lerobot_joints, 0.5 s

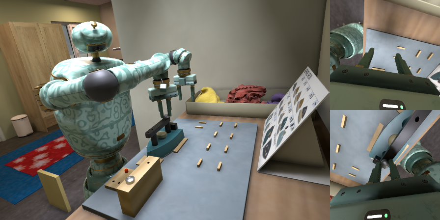R joints 111 12 -88 102 -119 112 98, 438 10 951, 0 0 -100, -69 -72 0, 23. L joints 119 59 -98 122 137 -111 8, 439 251 952, 0 0 -100, 100 -1 0, 60. Torso joints 225. Base. Camera 824 -659 1226, -48 82 -31, 88 46 -13
{"right_j1.pos": 110.7, "right_j2.pos": 12.1, "right_j3.pos": -87.9, "right_j4.pos": 102.1, "right_j5.pos": -118.7, "right_j6.pos": 112.2, "right_j7.pos": 97.5, "right_grip.pos": 21, "left_j1.pos": 119.3, "left_j2.pos": 58.8, "left_j3.pos": -97.5, "left_j4.pos": 121.9, "left_j5.pos": 136.6, "left_j6.pos": -111.0, "left_j7.pos": 8.3, "left_grip.pos": 55, "t1.pos": 225.4, "forward.pos": 0.0, "left.pos": 0.0, "turn_left.pos": 0.0}

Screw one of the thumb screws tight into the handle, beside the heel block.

{"right_j1.pos": 104.0, "right_j2.pos": 12.0, "right_j3.pos": -80.4, "right_j4.pos": 102.7, "right_j5.pos": -129.8, "right_j6.pos": 122.2, "right_j7.pos": 157.5, "right_grip.pos": 16, "left_j1.pos": 119.6, "left_j2.pos": 58.7, "left_j3.pos": -97.5, "left_j4.pos": 121.9, "left_j5.pos": 136.9, "left_j6.pos": -111.2, "left_j7.pos": 8.5, "left_grip.pos": 55, "t1.pos": 224.0, "forward.pos": 0.0, "left.pos": 0.1, "turn_left.pos": 0.0}
